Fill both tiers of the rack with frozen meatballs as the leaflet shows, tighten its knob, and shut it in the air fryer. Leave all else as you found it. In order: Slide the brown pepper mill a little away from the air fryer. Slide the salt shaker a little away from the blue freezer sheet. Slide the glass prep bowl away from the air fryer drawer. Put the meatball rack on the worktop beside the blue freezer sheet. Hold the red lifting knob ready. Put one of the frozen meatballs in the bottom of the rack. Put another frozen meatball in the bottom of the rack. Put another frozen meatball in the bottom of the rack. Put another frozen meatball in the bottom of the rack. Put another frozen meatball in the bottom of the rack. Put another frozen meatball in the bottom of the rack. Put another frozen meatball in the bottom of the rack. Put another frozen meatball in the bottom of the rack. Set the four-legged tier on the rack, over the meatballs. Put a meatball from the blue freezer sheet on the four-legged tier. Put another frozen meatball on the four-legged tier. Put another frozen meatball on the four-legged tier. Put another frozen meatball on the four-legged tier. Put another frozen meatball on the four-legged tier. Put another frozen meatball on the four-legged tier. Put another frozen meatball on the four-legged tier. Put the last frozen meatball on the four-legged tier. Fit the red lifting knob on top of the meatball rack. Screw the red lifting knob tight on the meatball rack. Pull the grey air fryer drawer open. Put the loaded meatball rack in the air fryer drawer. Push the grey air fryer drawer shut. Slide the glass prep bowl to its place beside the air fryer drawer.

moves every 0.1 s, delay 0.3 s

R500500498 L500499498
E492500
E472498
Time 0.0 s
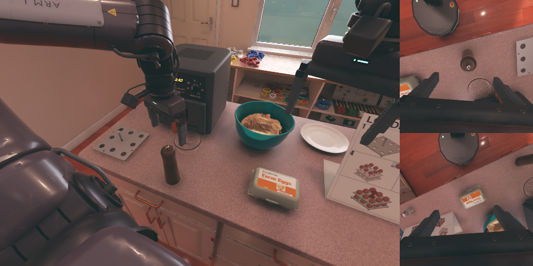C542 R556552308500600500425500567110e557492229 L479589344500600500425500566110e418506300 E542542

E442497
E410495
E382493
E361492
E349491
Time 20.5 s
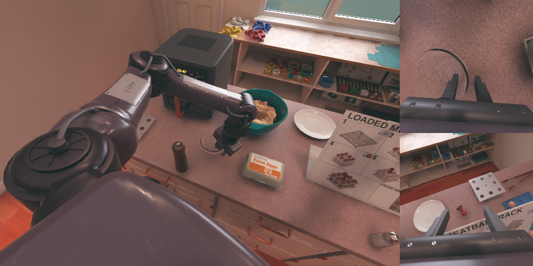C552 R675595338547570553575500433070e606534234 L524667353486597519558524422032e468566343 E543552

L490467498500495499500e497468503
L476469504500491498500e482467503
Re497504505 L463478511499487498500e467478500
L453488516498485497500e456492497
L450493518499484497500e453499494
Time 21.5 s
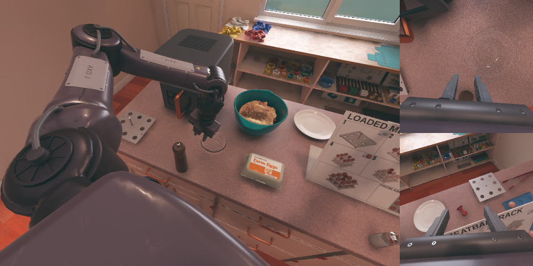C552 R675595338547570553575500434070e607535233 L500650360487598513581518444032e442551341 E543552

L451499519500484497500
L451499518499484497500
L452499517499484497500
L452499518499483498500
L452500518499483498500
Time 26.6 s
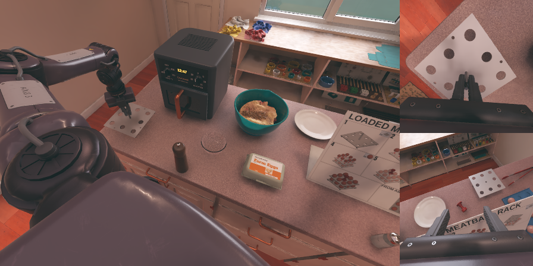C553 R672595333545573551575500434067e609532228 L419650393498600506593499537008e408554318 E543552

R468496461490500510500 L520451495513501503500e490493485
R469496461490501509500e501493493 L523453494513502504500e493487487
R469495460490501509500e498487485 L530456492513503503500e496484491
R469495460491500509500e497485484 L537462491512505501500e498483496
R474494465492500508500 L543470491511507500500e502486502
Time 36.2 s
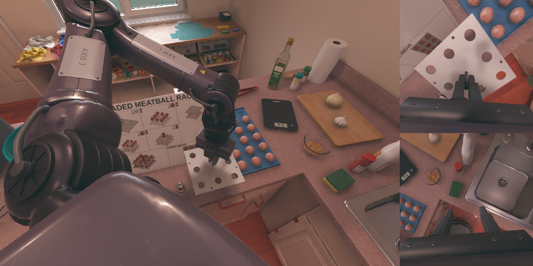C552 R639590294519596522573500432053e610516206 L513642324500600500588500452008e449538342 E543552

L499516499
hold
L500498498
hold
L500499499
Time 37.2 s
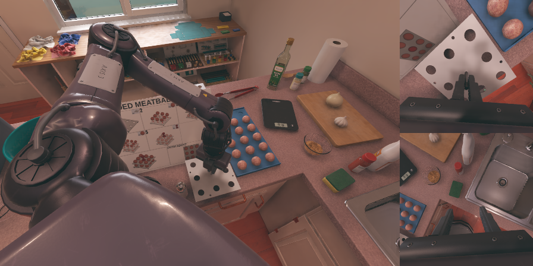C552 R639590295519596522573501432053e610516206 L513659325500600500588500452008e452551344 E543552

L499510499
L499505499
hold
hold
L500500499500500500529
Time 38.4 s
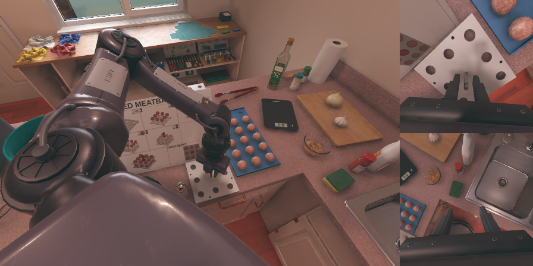C552 R639590295519596522573501432053e610516206 L513665325500600500587500452033e454554344 E543552

L499491499
L499477499
L499465504502499499500
L497457513506497497500
L494455524510495494500
L492457532512493492500e466488489
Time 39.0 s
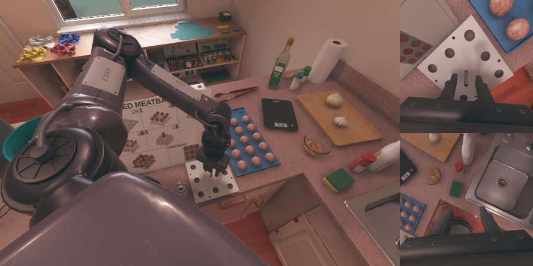C552 R639590294519596522573501432053e610516206 L513661325500600500587500452037e452553344 E543552

L491459536513492492500e466491487
L491459537514491492500e468496486
L491459537515491492503
L492458537515492492500
L492458537515492492500
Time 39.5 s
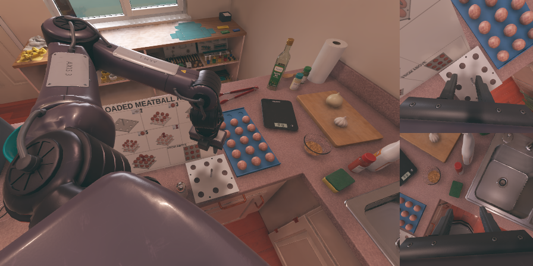C552 R639590295519596522573501432053e611516206 L510637339511598519592498461037e434546338 E543552

L491458536515491491500
L489460536514491491500
L486461538513490492500
L482465538512488492500
L478470538510487492500
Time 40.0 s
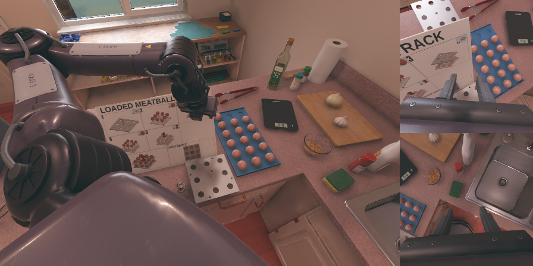C552 R639590295519596522573501432053e611516206 L506614360520586547596491475040e418549329 E543552

L473478537507485492500
L469485536504484492500
L467495534500484493500
L466506533496484495500
L467515530492485496500
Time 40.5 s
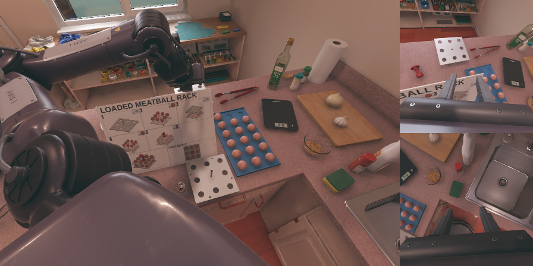C552 R639590295519596522573501432053e611516206 L495597382519572567598479495040e409554321 E543552

L470522526488487497500
L473527523486489498500
L476529520485490499500
L476530518484491499500
L476532516484492499500
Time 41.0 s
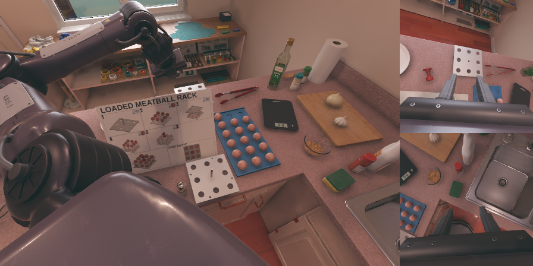C552 R639590295519596522573500432053e611516206 L477602400507578562592471526040e408555320 E543552

Re500502504 L476535513484492500500e524488520
L476539510484492500500
L477541505486494500500
L479548495487496501500
L481548488489497501500
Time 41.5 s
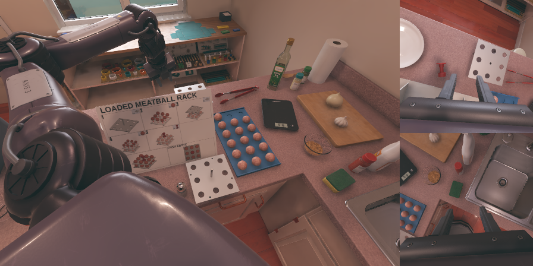C552 R639590295520596522573500432053e611517206 L463621410500593535585482549040e417550328 E543552

L483548483491498501500
L486543482493499501500
L489536484495500501500
L493524488497500501500
hold
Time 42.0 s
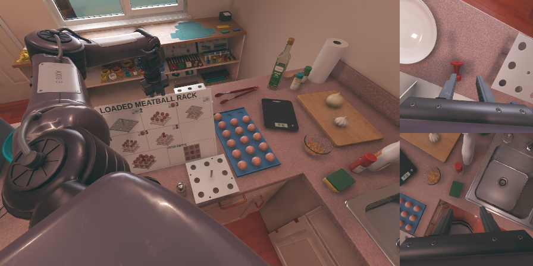C552 R639590294519596521573500432053e611517206 L452647408497599512581496558040e428551335 E543552

L500500498
hold
hold
hold
hold
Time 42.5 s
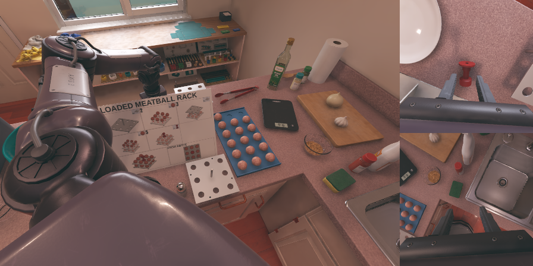C552 R639590294519596521573500432053e611517206 L449659404495600507581500559040e430555336 E543552

L500498498
L500497498
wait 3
R495509491 L499507499500499500500
R489519482500501500500 L499515500
R485528475500502501500 L499518500500499500500
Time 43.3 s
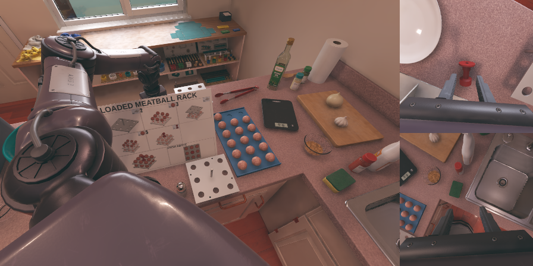C552 R639590294519596521573500432053e611517206 L449658404495600507581500559040e430554336 E543552

R483533471500502501500 L499519499500499500500
R482535469499502500500e507512482 L499518499
R481535470499502500500e505510484 L499515499500500500470
R480535470 L499509499
R480535470500502501500 L499500499
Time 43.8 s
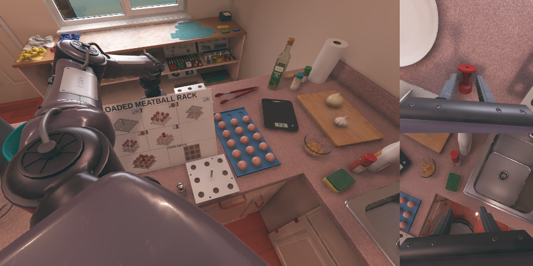C552 R633601285519596521572501430053e615522197 L449667405495600506580500560040e434558338 E543552

R480535469500502501500e507525483 L501484499
R481535469499502501500e507526484 L502470499501500500500
R482535469e505526485 L504457502502500500500
R481535469500502501500e503525484 L507450506504500499500
R480535470500502501500e501522485 L511449510505501499500
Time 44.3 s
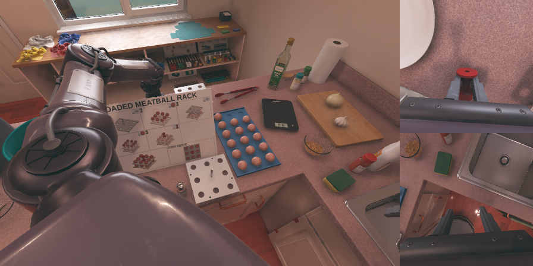C552 R623621269520596519569500428053e618530186 L448669405495600506580500560021e436559338 E543552

R481535470e500525485 L514450512507501499500
R481535470499502500500e500525486 L517451511509502499500
R482534471e499523486 L518450507510503499500
R484529475500501501500e498519486 L521451500512503499500
R488522480500501501500 L523453492514504499500
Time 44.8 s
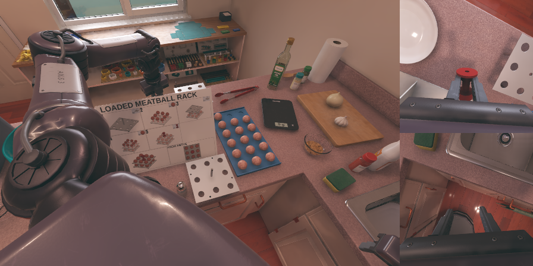C552 R612641253519597518567500426053e619544176 L453643410497599515581494559021e427551335 E543552

R493511488500501500500 L524455486516505499500
R498503495 L524458483517506499500
L525462480517507499500
L526464479517506499500
L526463478517506499500
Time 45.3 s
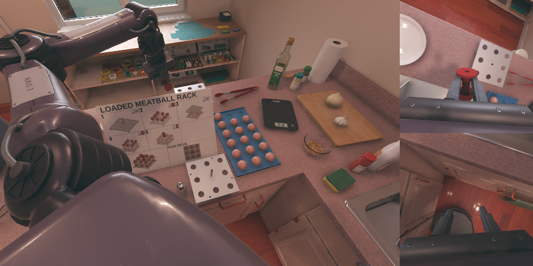C552 R605654242519597516565500424053e618553170 L465617410501592539584479549021e416551327 E543552

L524464478516506500500
L521468480514505500500
L516475484511504499500
L509486491506503499500
L502495497502501500500
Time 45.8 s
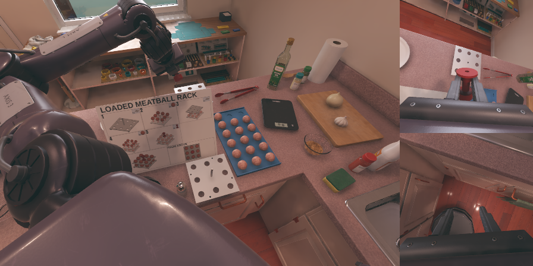C552 R605655242519597516565500424053e618553170 L479597399508575566589465530021e408555320 E543552

hold
hold
hold
hold
L500500498
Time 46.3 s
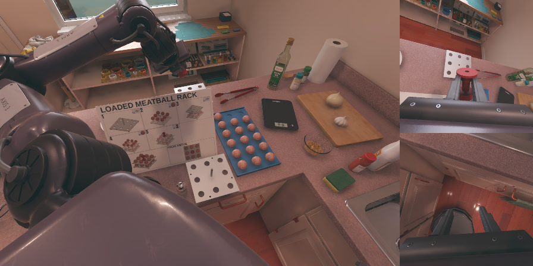C552 R605655242519597516565500424053e618553170 L483590395511567573590462522021e407556319 E543552

L500500498
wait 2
B500499502
B501498507
B502495515
B502492523
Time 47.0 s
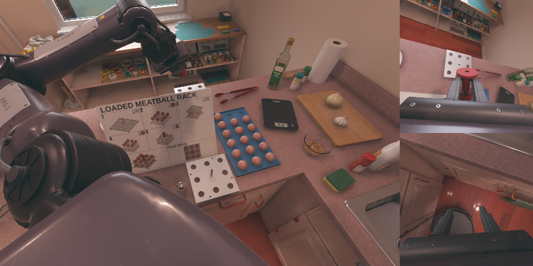C552 R605655242519597516565500424053e618553170 L483590395511568573590462522021e407556319 E543552

B503490531
B505488539
B506485546
B506483552
B506482558
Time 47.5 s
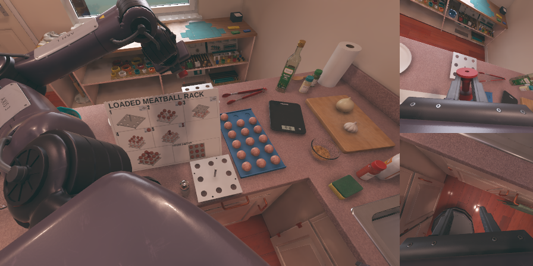C552 R605655242519597516565500424053e618553170 L483590395511568573590462522021e407556319 E543552

B507480564
B508478568
B509477572
B509476575
B510475579
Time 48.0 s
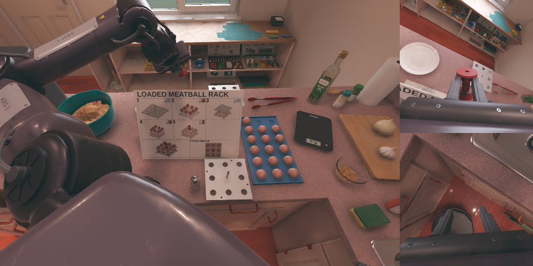C552 R605655242519597516565500424053e618553170 L483590395511568573590462522021e407556319 E543552

B510475580
B510474581
B510474582
B510474582
B510475579
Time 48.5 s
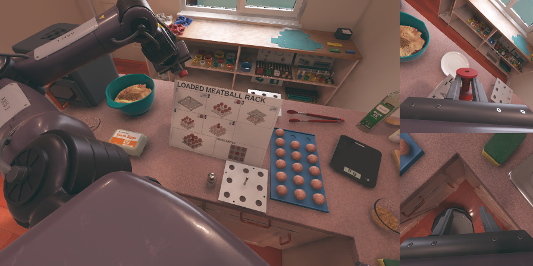C552 R605655243519597516565500424053e618553170 L483590395511567573590462522021e407556319 E543552

B510476577
B509477575
B508477571
B508479566
B508481561
